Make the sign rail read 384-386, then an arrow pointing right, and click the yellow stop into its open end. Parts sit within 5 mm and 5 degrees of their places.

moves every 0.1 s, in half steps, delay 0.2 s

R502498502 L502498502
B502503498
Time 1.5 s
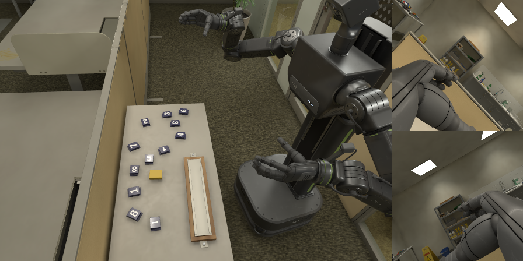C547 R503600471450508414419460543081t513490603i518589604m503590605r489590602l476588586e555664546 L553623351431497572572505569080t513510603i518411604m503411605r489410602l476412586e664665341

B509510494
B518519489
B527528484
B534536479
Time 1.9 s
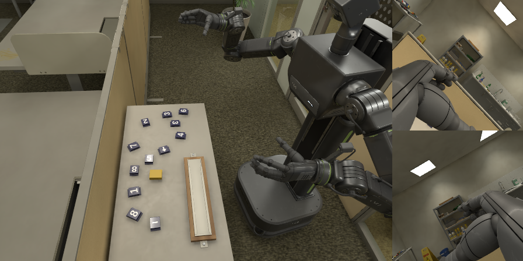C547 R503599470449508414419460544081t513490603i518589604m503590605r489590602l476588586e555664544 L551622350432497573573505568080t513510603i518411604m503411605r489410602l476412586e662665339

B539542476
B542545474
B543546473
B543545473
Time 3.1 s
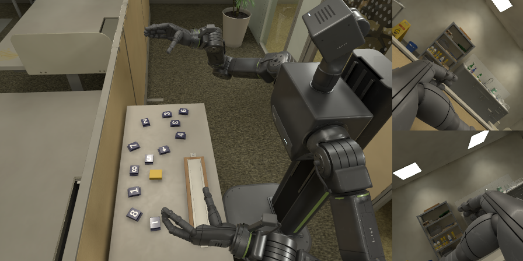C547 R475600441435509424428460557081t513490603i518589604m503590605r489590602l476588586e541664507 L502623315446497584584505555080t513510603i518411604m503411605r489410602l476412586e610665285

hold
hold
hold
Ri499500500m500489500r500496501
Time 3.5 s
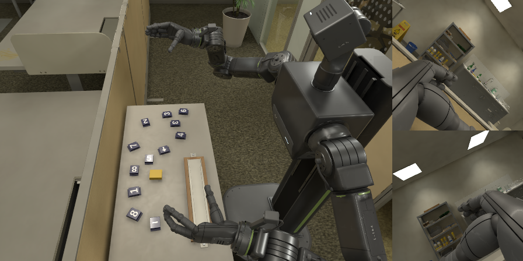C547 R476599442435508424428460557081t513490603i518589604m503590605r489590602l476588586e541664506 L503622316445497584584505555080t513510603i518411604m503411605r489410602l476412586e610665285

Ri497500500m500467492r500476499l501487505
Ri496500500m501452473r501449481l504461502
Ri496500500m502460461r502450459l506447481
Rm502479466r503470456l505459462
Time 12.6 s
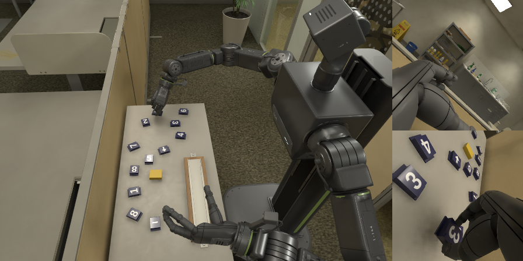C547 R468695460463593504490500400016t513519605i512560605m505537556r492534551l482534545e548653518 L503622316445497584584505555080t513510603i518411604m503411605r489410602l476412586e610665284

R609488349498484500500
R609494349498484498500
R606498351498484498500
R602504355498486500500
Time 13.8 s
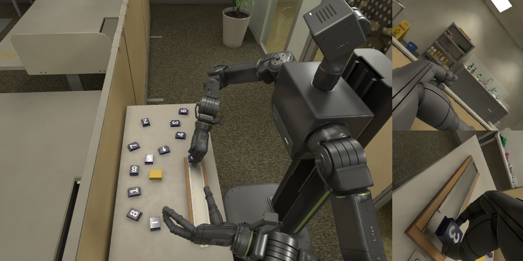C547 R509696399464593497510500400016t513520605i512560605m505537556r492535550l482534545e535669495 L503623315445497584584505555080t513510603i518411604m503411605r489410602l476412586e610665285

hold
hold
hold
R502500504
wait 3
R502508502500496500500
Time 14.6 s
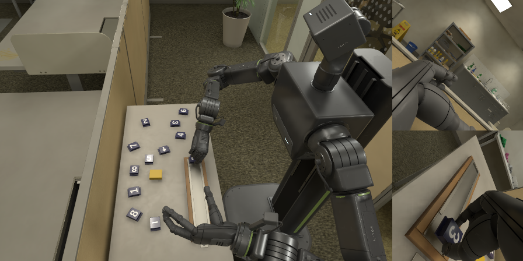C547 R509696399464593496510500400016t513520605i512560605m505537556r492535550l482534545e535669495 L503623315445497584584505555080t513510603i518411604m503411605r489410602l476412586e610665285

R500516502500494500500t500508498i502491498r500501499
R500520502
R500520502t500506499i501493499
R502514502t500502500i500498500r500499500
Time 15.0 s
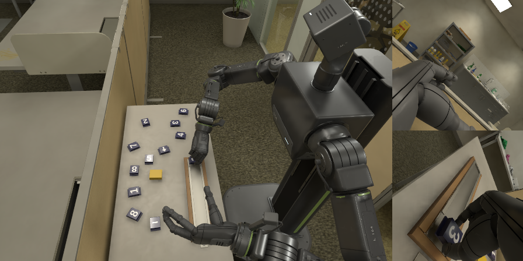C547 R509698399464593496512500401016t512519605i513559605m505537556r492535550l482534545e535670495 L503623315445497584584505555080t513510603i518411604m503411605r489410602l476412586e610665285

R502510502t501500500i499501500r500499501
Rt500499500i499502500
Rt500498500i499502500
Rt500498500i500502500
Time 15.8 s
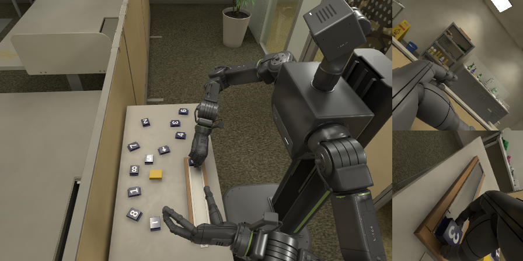C547 R509701399464593496512500401022t512515605i512564606m505537556r492534551l482534545e536670495 L503623315445497584584505555080t513510603i518411604m503411605r489410602l476412586e610665285

R502500490m500500503l501499502
R503500480m500500502r500500502l501499502
R505500468l500500501
R505498460l500500501
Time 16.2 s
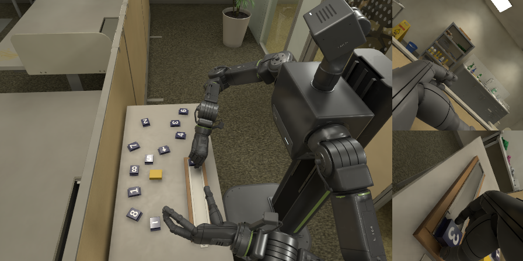C547 R509701399464593496512500401024t512514605i513565606m505536561r492533554l482533548e536671495 L503623315445497584584505555080t513510603i518411604m503411605r489410602l476412586e610665285

R507498456l500500501
R507498456
R507498460
R507498466
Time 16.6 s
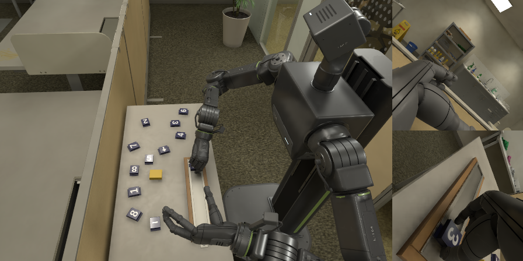C547 R510701392464593496512500401024t512514605i513565606m505536562r492533555l482533550e534673489 L503623315445497584584505555080t513510603i518411604m503411605r489410602l476412586e610665285

hold
hold
hold
hold
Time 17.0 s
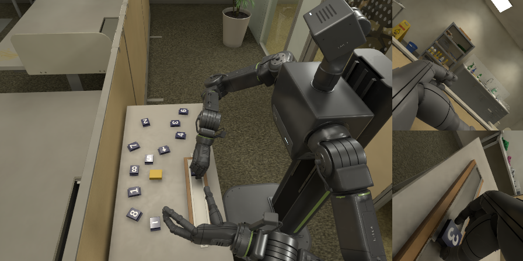C547 R510701387464593496512500401024t512514605i513565606m505536562r492533555l482533550e532674484 L503623315445497584584505555080t513510603i518411604m503411605r489410602l476412586e610665285

R498482498t500499500i500501500
R490464490500502500500t500497500i500503500
R467450467500508500500
R440448440500518500500
R414456415500528500500
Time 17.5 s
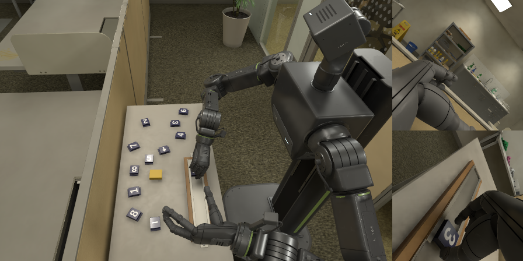C547 R510699386464593496512500401025t512513605i513566606m505536562r492533555l482533550e531673482 L503623315445497584584505555080t513510603i518411604m503411605r489410602l476412586e610665285

R399466399500534502500
R391478391498538502500e458454375
R387486389498540504500e466446373
R385494389498542504500e478444363
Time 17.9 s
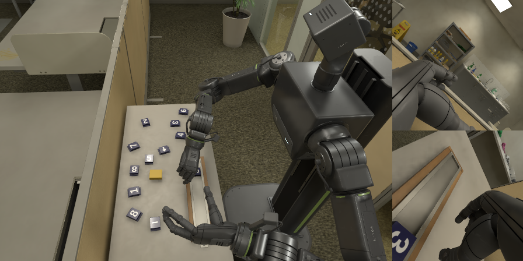C547 R498692375464593501500501400028t512511605i513567606m505536562r492533555l482533550e524670468 L503623315445497584584505555080t513510603i518411604m503411605r489410602l476412586e610665285

R385502391500542504500e490440356
R391512399500538504500e498428358
R401520411500532504500e508420364
R420524438498524506500e513432390
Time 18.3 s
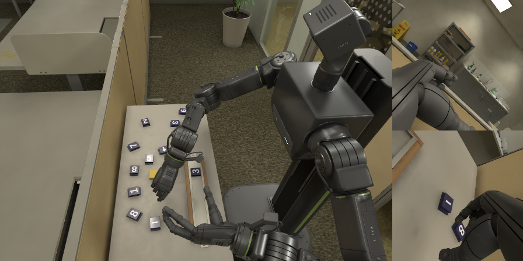C547 R479691357465593509477501403028t512511605i513568606m505536562r492534555l482533550e519661446 L503623315445497584584505555080t513510603i518411604m503411605r489410602l476412586e610665285

R441524462498516506500e518454419
R464516483e515476450
hold
hold
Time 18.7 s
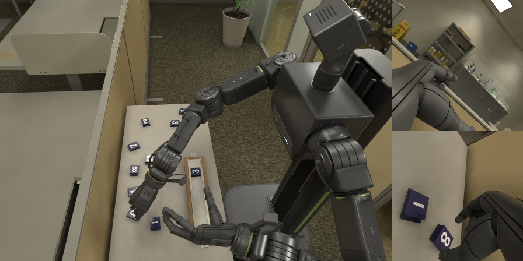C547 R465695345466593515463501407028t512511605i513568606m505536562r492534555l482533550e521650427 L503623315445497584584505555080t513510603i518411604m503411605r489410602l476412586e610665284

R500500502
hold
hold
R494514506
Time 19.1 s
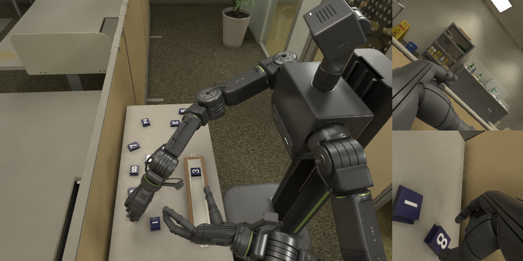C547 R462696344465592515462500408028t512511605i513568606m505536562r492534555l482533550e522649425 L503623315445497584584505555080t513510603i518411604m503411605r489410602l476412586e610665285

R486530508500502500500e509500482
R484540510e511502478
R484536508t501504500i500497500
R490528508t501509500i500491500
R494518506t500513500i500488500
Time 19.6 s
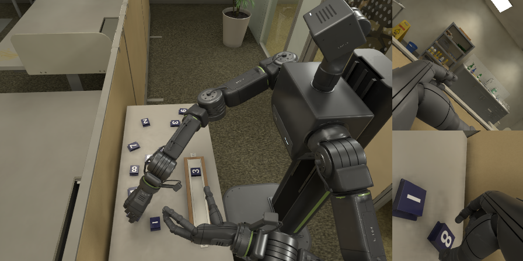C547 R460700344465592515461500408028t512511605i513568606m505536562r492534555l482533550e522649423 L503623315445497584584505555080t513510603i518411604m503411605r489410602l476412586e610665284

Rt500512500i500488500
Rt500502499i500496499
Rt501504498i501493498m500500498r500500498l500500498
Rm500500497
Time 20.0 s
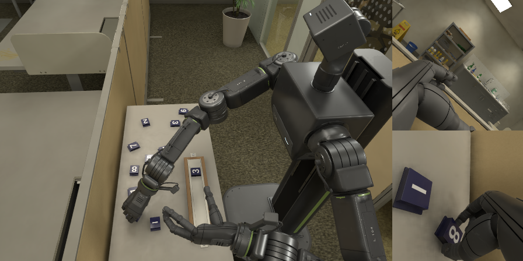C547 R459703345465592515461500408017t512519605i512560606m505536562r492534555l482533550e524650421 L503623315445497584584505555080t513510603i518411604m503411605r489410602l476412586e610665284

Rt501509498i501491498r500500497
Rt501509499i501492499m500500497l501500498
R506488506
R512470512500498500500m500500497r500500498l501501498
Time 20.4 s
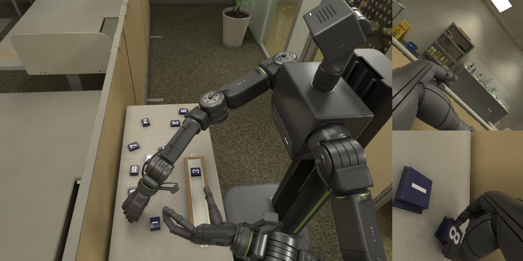C547 R459704345465592515461500408017t512518604i512559605m505536559r492533553l482533548e524650421 L503623315445497584584505555080t513510603i518411604m503411605r489410602l476412586e610665284

R529454533500494500500
R556444564500486500500
R583448595500478500500
R603456619500472500500m500501499r499501499l499501499e461494681
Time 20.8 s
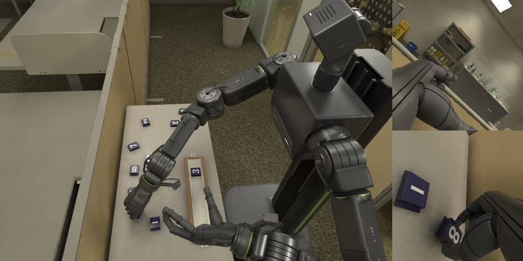C547 R461699347464592514463500407016t513519605i513559606m505536556r492534551l483533546e521649426 L503623315445497584584505555080t513510603i518411604m503411605r489410602l476412586e610665284

R616466631500466498500
R624478636500464498500
R626488638502462498500
R626496638502462498500
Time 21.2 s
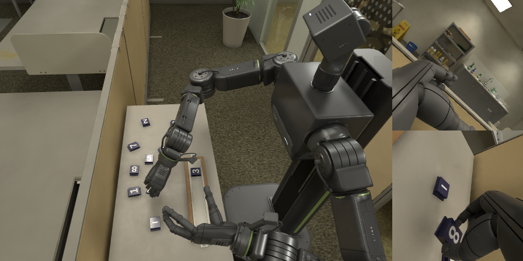C547 R477692365462592508477499403017t513519605i513559606m505537555r491534550l482534545e514648453 L503623315446497584584505555080t513510603i518411604m503411605r489410602l476412586e610665284

R624504636502464498500
R618514630500466496500e550490644
R603522611500470496500e552494620
R578528584500478496500
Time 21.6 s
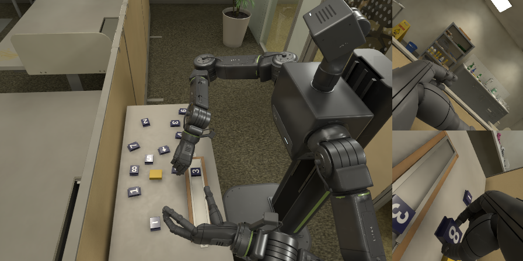C547 R496692386460592500498499400017t513519605i513559606m505537555r491534550l482534545e518649480 L503623315446497584584505555080t513510603i518411604m503411605r489410602l476412586e610665284

R550528556502486498500
R527520529
R514510512
hold
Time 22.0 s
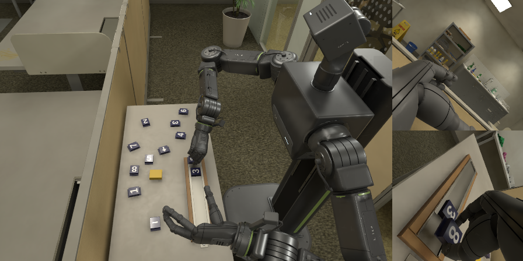C547 R508696399462592496509499400017t513519605i513559606m505537555r491534550l482534545e526649497 L503622316445497584584505555080t513510603i518411604m503411605r489410602l476412586e610665285

hold
hold
R500506502498500498500
R500512502
R500518504
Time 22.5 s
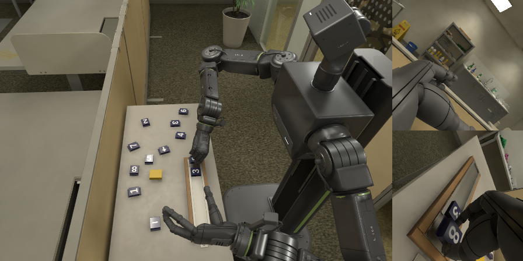C547 R509697399462592496510500401017t513519605i513559606m505537555r491534550l482534545e527649498 L503623315445497584584505555080t513510603i518411604m503411605r489410602l476412586e610665285

R500516504t501506499i501493499
R502514502t500502500i500498500
Rt500499500i500501500
R502504500t500499500i500501500
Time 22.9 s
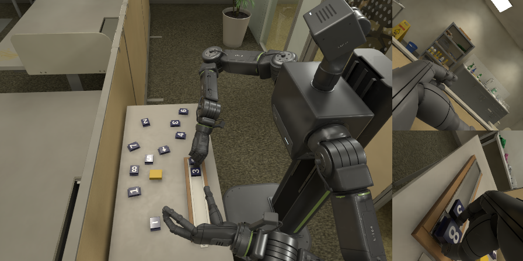C547 R509700400463593495510499401017t513519605i513559606m505537555r491534550l482534545e527650498 L503623315445497584584505555080t513510603i518411604m503411605r489410602l476412586e610665285

Rt500498500i500502500
R502500502t500498500i500502500
Rt500495500i500506500m500500501r500500501l500500501
Rt500497500i500504500m500499504r500500502l501499502
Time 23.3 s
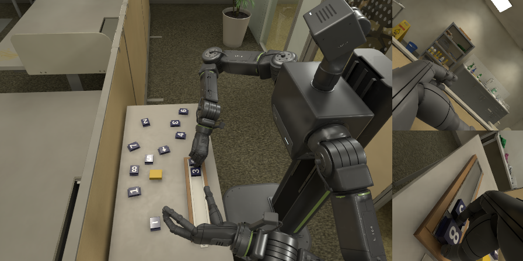C547 R509701399463593495510499401020t513517605i513561606m505537555r491534550l482534545e527651498 L503623315445497584584505555080t513510603i518411604m503411605r489410602l476412586e610665285

Ri500502499m500500505l501499503
Rm500500505r500500502l500500502
R500500500m500500503r500500502l500500501
R500500492l500500501
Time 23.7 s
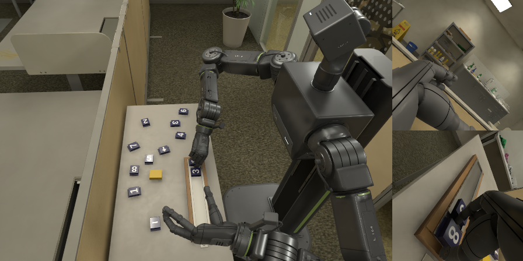C547 R509701400463593495510499401025t512514605i513565606m505537559r491534552l482534547e527651498 L503623315445497584584505555080t513510603i518411604m503411605r489410602l476412586e610665285

R501500482m500500501r500500502l500500501
R503500470m500500501l500500501
R505500462
R505500456r500500501l501500501
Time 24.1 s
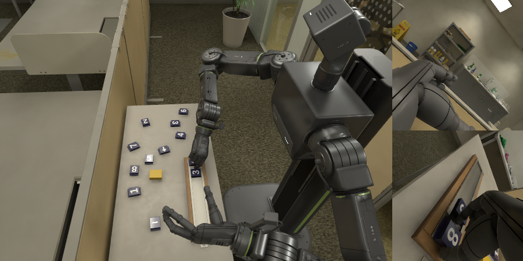C547 R509701398463593496510499401025t512513605i513565605m505537562r491534554l481534548e527651497 L503623315445497584584505555080t513510603i518411604m503411605r489410602l476412586e610665285

R507498456
R507498458
R507498464l500499501
R505500476
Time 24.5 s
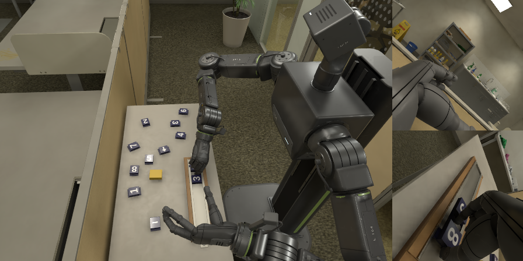C547 R510701391463593496510499401025t512513605i513565605m505537562r491534555l482534549e524653491 L503623315445497584584505555080t513510603i518411604m503411605r489410602l476412586e610665285

hold
hold
hold
R502498502
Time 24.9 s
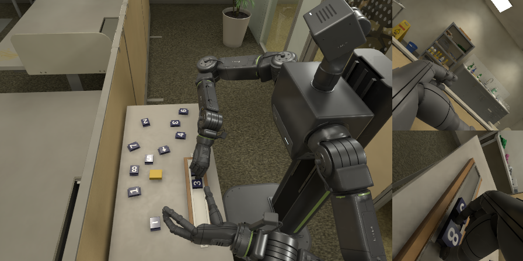C547 R510701387463593496510499401025t512513605i513565605m505537562r491534555l482533550e522655486 L503623315445497584584505555080t513510603i518411604m503411605r489410602l476412586e610665285

hold
R502488504t500498500i500503500
R500472508
R495454530500502500500t500498500i500502500
R486446564500504500500
R477448601500510498500e533446591
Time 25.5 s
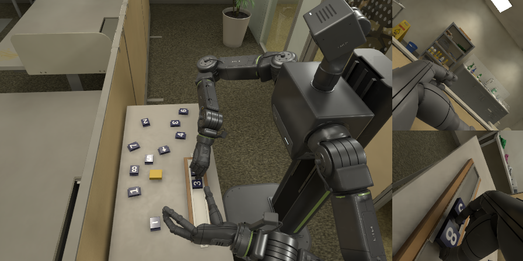C547 R510699387463593495510499401027t512512605i513567605m505537562r491534555l482533550e522654486 L503623315445497584584505555080t513510603i518411604m503411605r489410602l476412586e610665285

R468458629500512496500
R464472647500516494500
R459486655500516494500
R459500653502516496500
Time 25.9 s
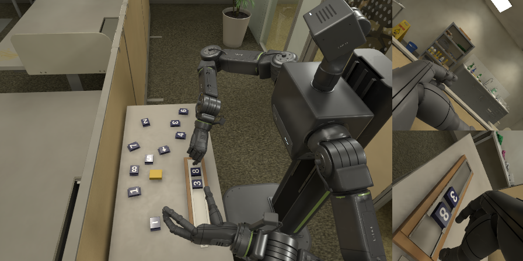C547 R507692397463593497507499400028t512512605i513568605m505537562r491534555l482533550e526646499 L503623315445497584584505555080t513510603i518411604m503411605r489410602l476412586e610665285

R460512643502516496500
R465522617502512496500
R472530583500510498500
R481528549
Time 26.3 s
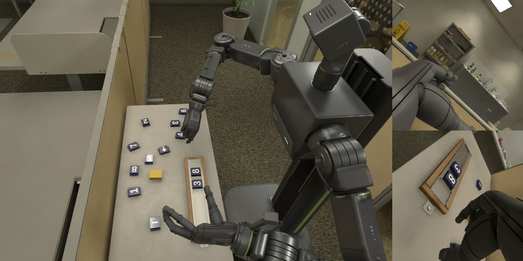C547 R500691424466594500498499400028t512512605i513568605m505537562r491534555l482533550e541641516 L503622316445497584584505555080t513510603i518411604m503411605r489410602l476412586e610665285

R489518526
hold
R500502504502500500500
hold
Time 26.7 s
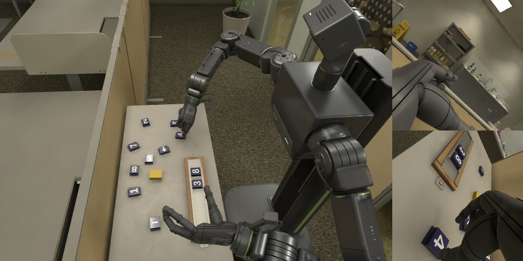C547 R497695435467594501493499400028t512512605i513568605m505537562r491534555l482533550e547640521 L503623316445497584584505555080t513510603i518411604m503411605r489410602l476412586e610665284

hold
R496516498
R490532498500500498500
R486542500
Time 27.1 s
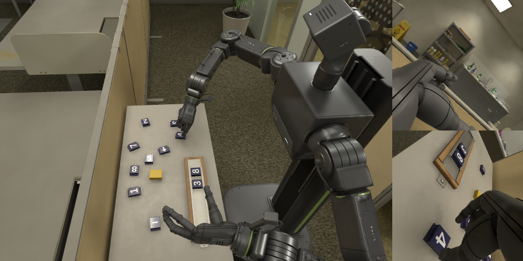C547 R496695436467594502493500400028t512512605i513568605m505537562r491534555l482533550e547640521 L503623316445497584584505555080t513510603i518411604m503411605r489410602l476412586e610665284

R486540502t500503500i500497500
R490530502t500509500i500492500
R496520500t500512500i500488500
R498512500t500512500i500488500
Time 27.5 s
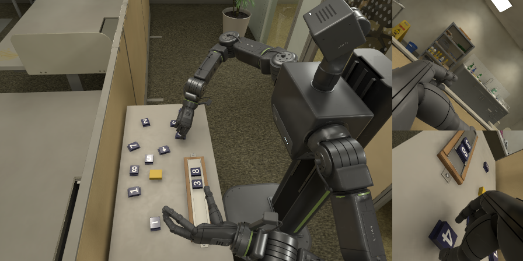C547 R494701435468595502493500400028t512512605i513567605m505537562r491534555l482533550e546642519 L503623316445497584584505555080t513510603i518411604m503411605r489410602l476412586e610665284

Rt500503499i500497499
Rt501505498i501495498m500500498r500500498l501500498
Rm500500497
Rt501509498i501492499r500500497
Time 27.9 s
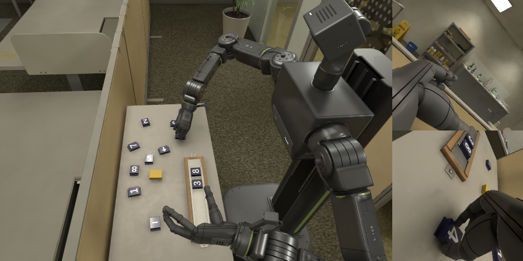C547 R493703435468595502493500400017t512519605i512560606m505537562r491534555l482533550e545643519 L503622316445497584584505555080t513510603i518411604m503411605r489410602l476412586e610665284

R502500502m500500497l500500498
R504490500e496490498
R506470494t502508499m500500497r500500498l500500498
R515450472500496500500
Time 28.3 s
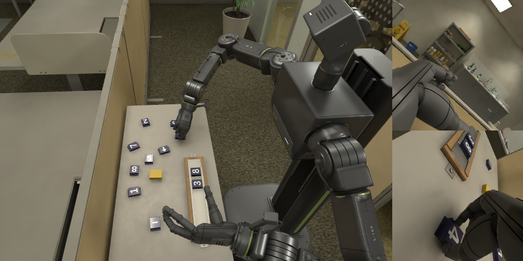C547 R493704435468595502493500400016t512520604i512560605m506537559r491534553l482533548e545644519 L503622316445497584584505555080t513510603i518411604m503411605r489410602l476412586e610665284

R528436441500492500500
R545440403500486500500t500508499m500500499r500501498l500501499
R558454376500482500500
R564476364500480500500
